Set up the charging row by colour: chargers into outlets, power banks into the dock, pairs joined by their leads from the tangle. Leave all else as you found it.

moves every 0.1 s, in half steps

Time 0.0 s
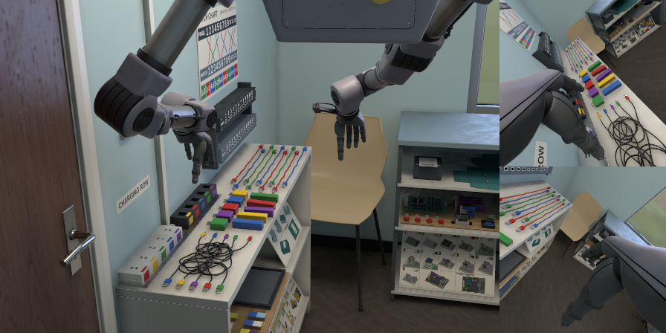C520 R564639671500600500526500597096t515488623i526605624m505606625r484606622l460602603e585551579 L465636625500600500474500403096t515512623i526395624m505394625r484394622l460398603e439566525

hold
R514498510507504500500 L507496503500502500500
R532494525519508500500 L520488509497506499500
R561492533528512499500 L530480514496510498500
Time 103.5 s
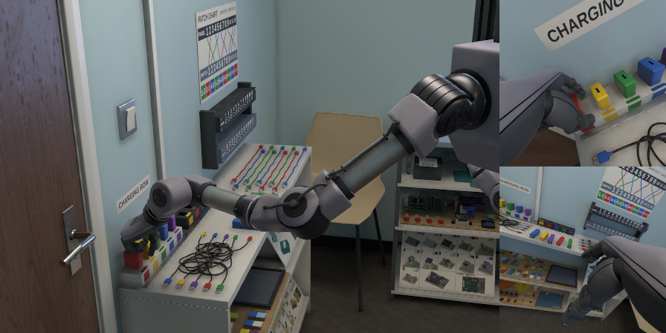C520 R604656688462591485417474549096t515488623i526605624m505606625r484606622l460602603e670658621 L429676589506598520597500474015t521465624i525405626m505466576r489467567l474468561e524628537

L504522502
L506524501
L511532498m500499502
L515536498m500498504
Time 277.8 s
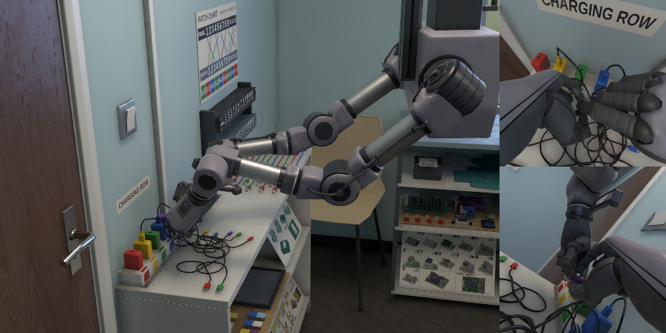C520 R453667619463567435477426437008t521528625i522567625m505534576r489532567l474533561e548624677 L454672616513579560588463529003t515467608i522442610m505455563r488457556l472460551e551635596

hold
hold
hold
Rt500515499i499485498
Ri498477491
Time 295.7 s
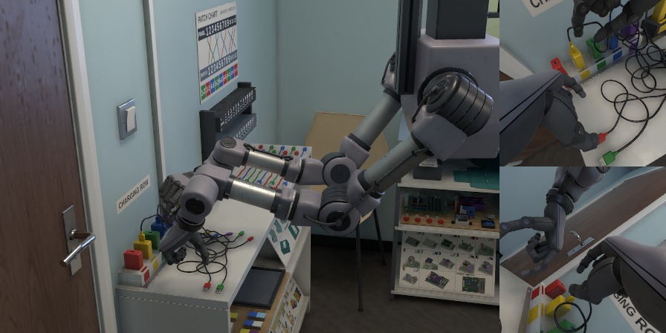C520 R443657604440569458475435429007t521528625i522566625m505534576r489532567l474533561e556643640 L458678580526595516592480468047t515495623i524411624m505456574r489460566l473462559e547638564

B490462535
B488453543
B487446550
B486440556
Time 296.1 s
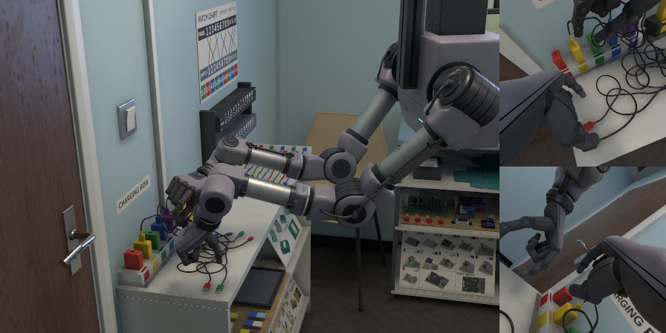C520 R448658602446569452483435426007t521528625i522566625m505534576r489532567l474533561e556643651 L467678580524595519596480479047t515495623i524411624m505456574r489460566l473462559e557638575

B484435561
B484434562
B484433563
B485435561
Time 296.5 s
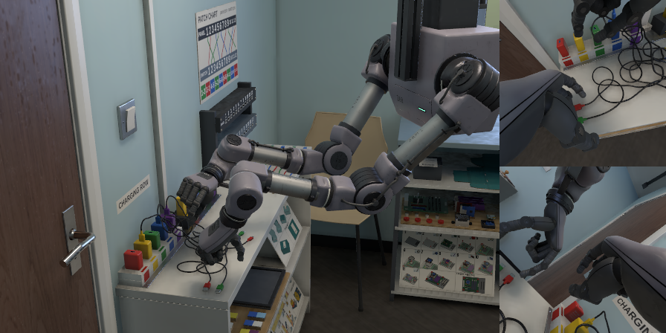C520 R457658600454569444495435424007t521528625i522566625m505534576r489532567l474533561e555643668 L478678581521595523598480494047t515495623i524411624m505456574r489460566l473462559e569638593

B486440556
B487444552
B489453543
B491462536
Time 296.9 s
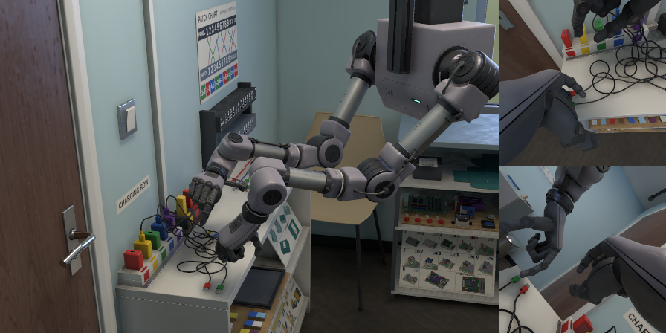C520 R465658600465569436509435425007t521528625i522566625m505534576r489532567l474533561e551643682 L490678585517595526597480512047t515495623i524411624m505456574r489460566l473462559e576638609

B493472527
B495483517
hold
hold
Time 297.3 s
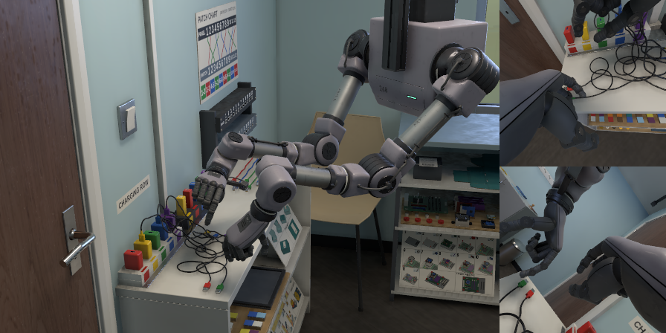C520 R468658600469569435513435425007t521528625i522566625m505534576r489532567l474533561e549643686 L493678587515595527596480517047t515495623i524411624m505456574r489460566l473462559e578638616

hold
hold
hold
hold
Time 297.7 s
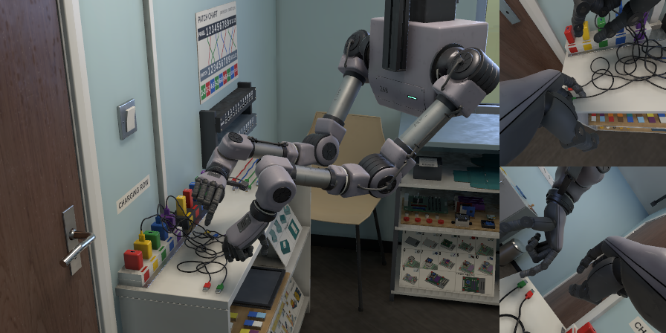C520 R468658599468569435513435425007t521528625i522566625m505534576r489532567l474533561e549643686 L493678586515595527596480517047t515495623i524411624m505456574r489460566l473462559e578638615

hold
R502504496495502496500 L488498489494506501500
R504510495489502493500 L476496477488514503500
R506514494485504491500 L467492466482518504500
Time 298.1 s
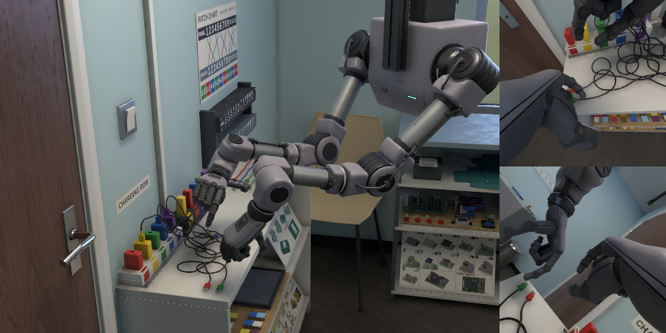C520 R468658599470567432510432428007t521528625i522566625m505534576r489532567l474533561e549644686 L491678584516596522597481513047t515495623i524411624m505456574r489460566l473462559e576636614

R504516495482506490500 L464492461479522504500
R506516494482506490500 L467496459478522502500
R506516494482506490500 L470504460478522502500
R504514495485506491500 L476522470483516503500
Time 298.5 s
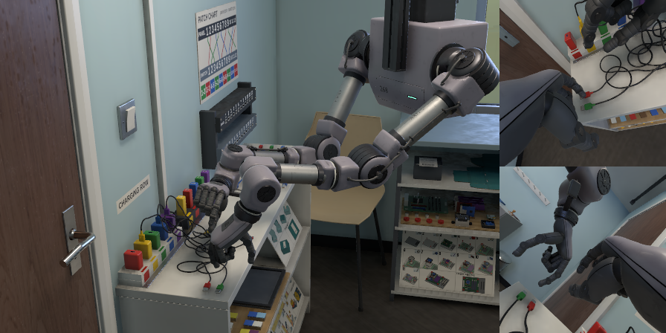C520 R469661597471560425502422437007t521528625i522566625m505534576r489532567l474533561e550645689 L484677575516599505599484500047t515495623i524411624m505456574r489460566l473462559e570628608

R503512498487504491500 L488536484492508503500
R503506501 L497528495
L500510500498500501500
hold
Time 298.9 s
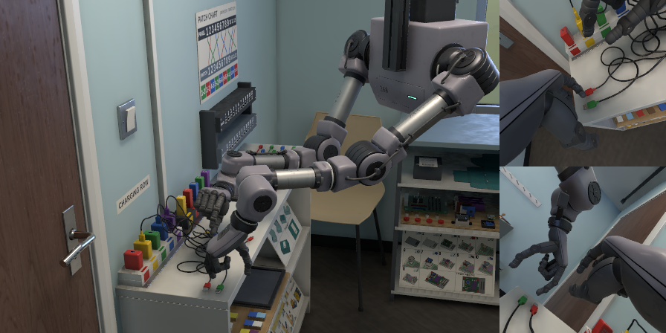C520 R470663597472557423498419441007t521528625i522566625m505534576r489532567l474533561e550646690 L482682572515599500599485497047t515495623i524411624m505456574r489460566l473462559e569627607

hold
L498514501
L498526501
L498528501
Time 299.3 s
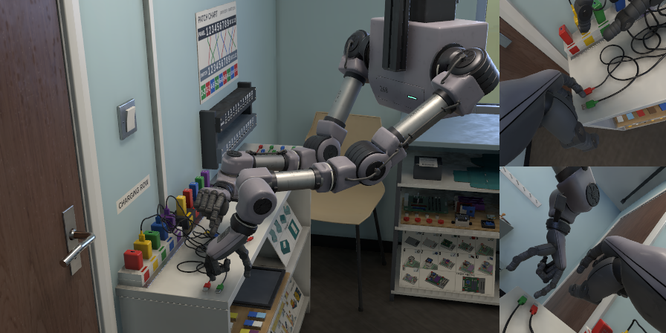C520 R470663597472557423498419441007t521528625i522566625m505534576r489532567l474533561e550646690 L482685572515599500599485497047t515495623i524411624m505456574r489460566l473462559e569626607

L500524500
L500518500
L500510500
L506504499
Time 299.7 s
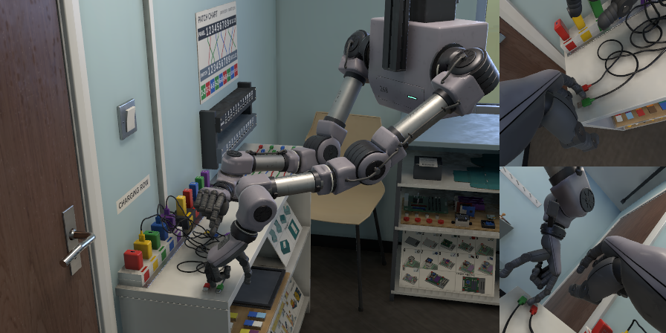C520 R470663597472557423498419441007t521528625i522566625m505534576r489532567l474533561e550646690 L482689572515599500599485497047t515495623i524411624m505456574r489460566l473462559e569626606

L512500497
L516500495
L516500495
L516500495
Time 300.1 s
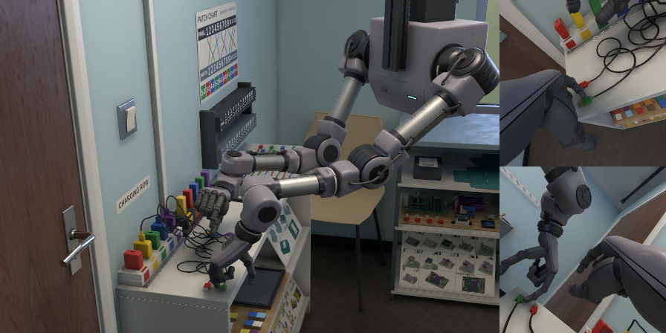C520 R470663597472557423498419441007t521528625i522566625m505534576r489532567l474533561e550646690 L484689572515599500599485497047t515495623i524411624m505456574r489460566l473462559e571629607

L516502495
L516500495
L515500498
L507494500
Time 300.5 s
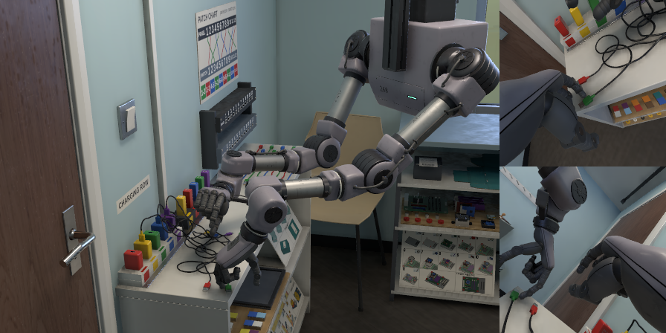C520 R470663597472557423498419441007t521528625i522566625m505534576r489532567l474533561e550646690 L488689571515599500599485497047t515495623i524411624m505456574r489460566l473462559e574633607

L498486501
hold
hold
hold
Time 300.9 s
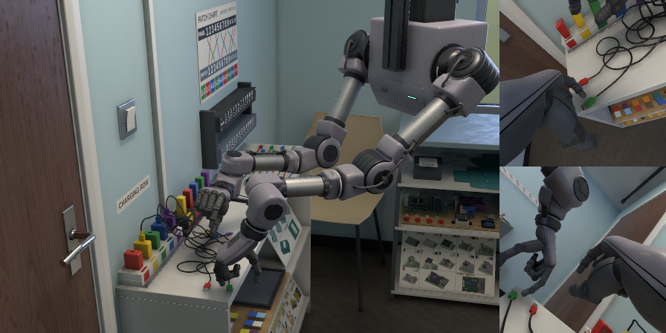C520 R470663597472557423498419441007t521528625i522566625m505534576r489532567l474533561e550646690 L488687571515599500599485497047t515495623i524411624m505456574r489460566l473462559e574632608

hold
L496500500500496504500t500499498i500502498
L490500499500490507500t500495493i500506493
L489504502499488510500t500492489i499508489
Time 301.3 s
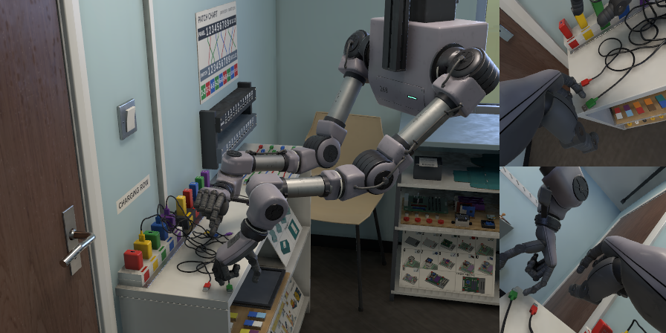C520 R470663597472557423498419441007t521528625i522566625m505534576r489532567l474533561e550646690 L487687571513599500599487499045t515494622i524413623m505456574r489460566l473462559e574633608

L489504502499486510500t500490488i499509488
L489504502499486510500t500490492i499509492
L488502500499488510500t500490496i499509496
L488504500499488510500t500490499i499507499
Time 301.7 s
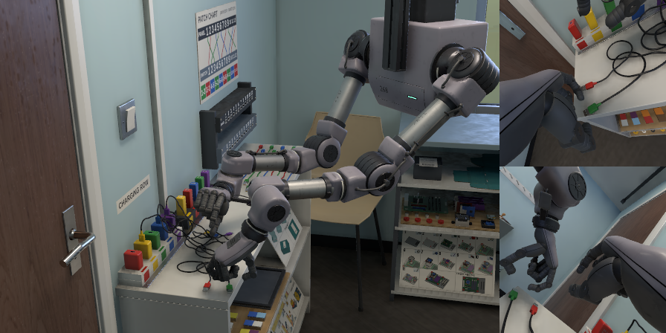C520 R470663597472557423498419441007t521528625i522566625m505534576r489532567l474533561e550646690 L484688571505600501599495510024t515481609i523427609m505456574r489460566l473462559e576635610

L489504502499488510500t500495500
L489504502499488510500i499505500
L489504502498488508500
L494502501499492506500t500499499
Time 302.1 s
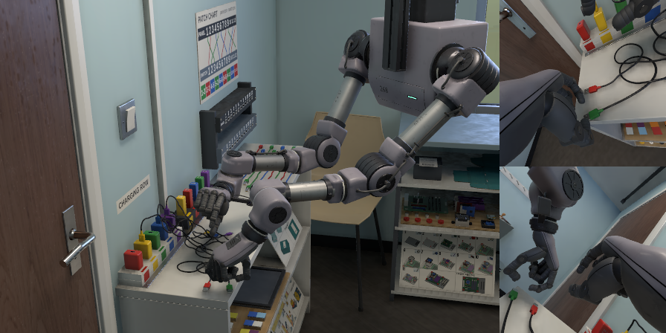C520 R470663597472557423498419441007t521528625i522566625m505534576r489532567l474533561e550646690 L481689571498600500598502519015t515475609i523434609m505456574r489460566l473462559e577636612

Lt500498499
Lt501499499i500502499
L499500498t501491497i499510496m500500498r500500498l500500498
Lt500499501i500499501m500500501r500500501l500500501
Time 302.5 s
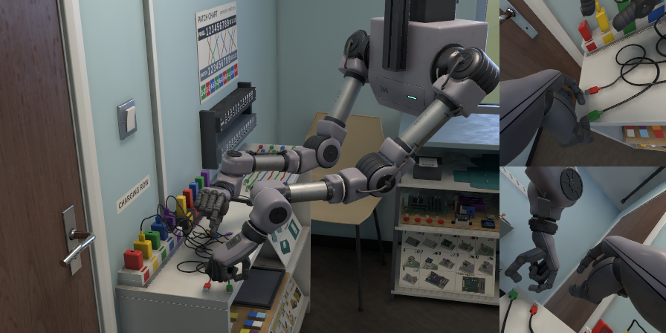C520 R470663597472557423498419441007t521528625i522566625m505534576r489532567l474533561e550646690 L481689572497600500598503520010t516472607i522438608m505456573r489460565l473462559e577637613

Lm500500501r500500501l500500501
Lr500500501l500500501
hold
L502502499
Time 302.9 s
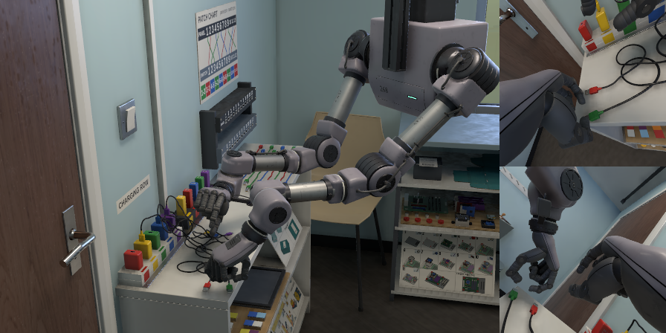C520 R470663597472557423498419441007t521528625i522566625m505534576r489532567l474533561e550646690 L481689571497600500598503520012t515472609i523434610m505456574r489460566l473462560e577637613

hold
hold
L499500498
hold
hold
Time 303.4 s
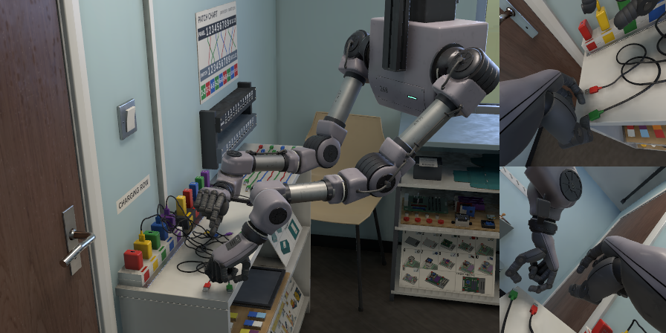C520 R470663597472557423498419441007t521528625i522566625m505534576r489532567l474533561e550646690 L481689571497600500598503520012t515473609i523434610m505456574r489460566l473462560e577637613

L502514503500488500500
L505526504499478498500
L504528507499484498500
L501520502500494500500
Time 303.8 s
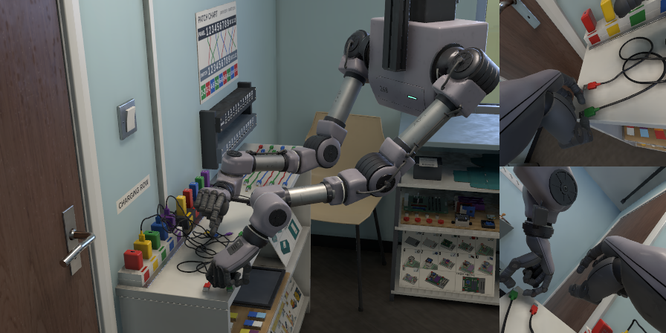C520 R470663597472557423498419441007t521528625i522566625m505534576r489532567l474533561e550646690 L482693572498600500595502530012t515473609i523434610m505456574r489460566l473462560e577637615

L499514498
L499510498
hold
R500500500 L500502500
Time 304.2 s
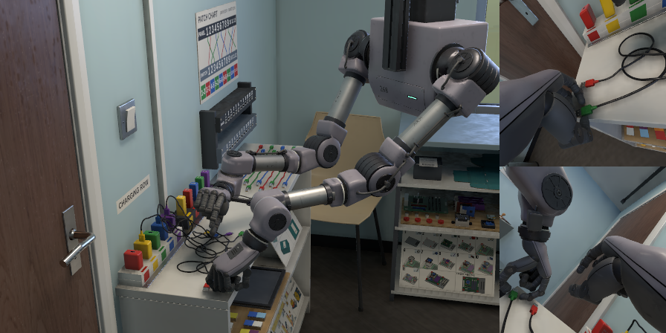C520 R470663597472557423498419441007t521528625i522566625m505534576r489532567l474533561e550646690 L481695572498600500595502530012t515473609i523434610m505456574r489460566l473462560e577637614

hold
hold
Lt500495500i500504500
Lt500493500i499505500
Lt500498499i499505500
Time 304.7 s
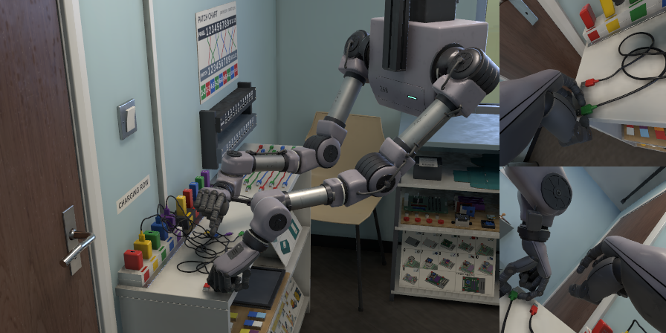C520 R470663597472557423498419441007t521528625i522566625m505534576r489532567l474533561e550646690 L482695571498600500595502530008t515470610i522438609m505456574r489460566l473462560e577637614

Lt501500499i500505500
Lt501501499i500505500
Li500505500
Li500505500
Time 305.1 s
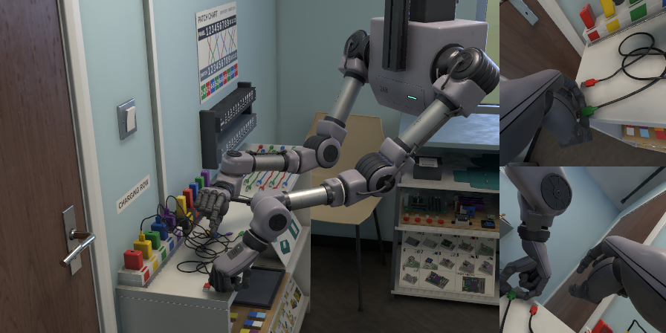C520 R470663597472557423498419441007t521528625i522566625m505534576r489532567l474533561e550646690 L482695571498600500595502530007t515472609i522444609m505456574r489460566l473462560e577637614

Lt500497499i500501500
Lt501494498i500501498m500500498r500500498l500500499
Lt501493498i500502498m500500497r500500497l500500497
Lt501493498i500504498m500500497r500500497
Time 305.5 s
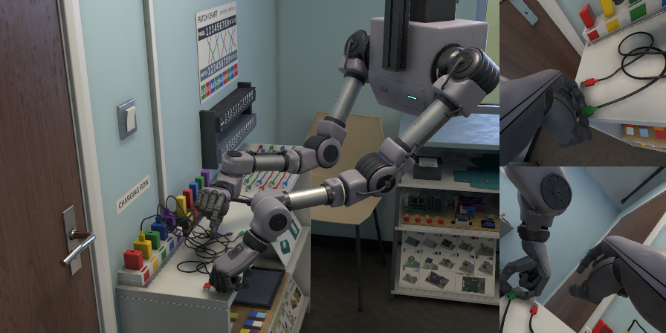C520 R470663597472557423498419441007t521528625i522566625m505534576r489532567l474533561e550646690 L482696572498600500595502530005t515470608i522444609m505456572r489460564l473462558e577637614

Lm500500497r500500497l500500497
Lm500500497r500500497l500500498
Lm500500497r500500497l500500498
hold
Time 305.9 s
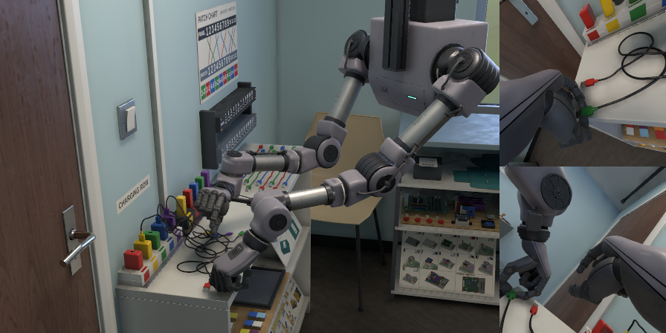C520 R470663597472557423498419441007t521528625i522566625m505534576r489532567l474533561e550646690 L482695572498600500595502530005t515470609i522444609m505456568r489460560l473462555e577637614

L498494501t502492497i500505497m500500497r500499497l500499498
L498484501i500506497m500500497l500499498
L497474502503498501500m500500497r500499498l500499498
L497468502m500500497r500499498l500499498
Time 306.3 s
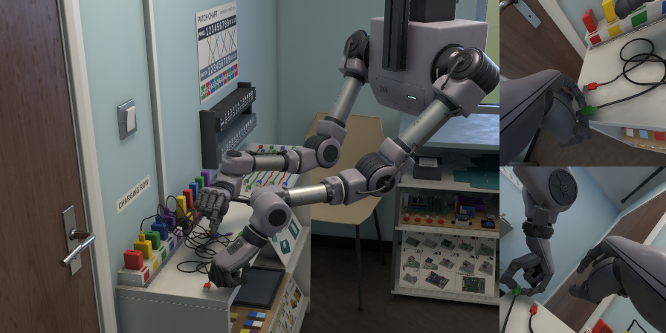C520 R470663597472557423498419441007t521528625i522566625m505534576r489532567l474533561e550646690 L481692572497600501595502531004t515469608i522444609m505456565r488459557l473461553e577637615

L492466505510496501500m500499498
L484468512519490500500m500499498r500499499l500499499
L476470515525486503500t501493498r500499499l500499499
L474474519530484502500
